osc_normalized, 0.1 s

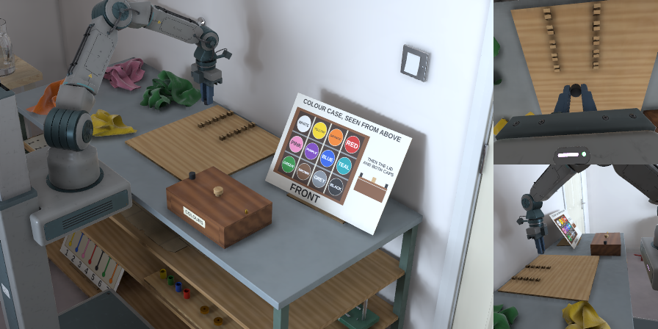R 644 119 927, 0 0 -100, 2 -100 0, 19. Base. Camera -776 -1735 2108, 56 64 -53, 76 -65 0

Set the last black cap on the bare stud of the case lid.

[-0.065, -0.128, 0.005, 0.000, 0.000, 0.000, 1.00, 0.000, 0.000, 0.000]
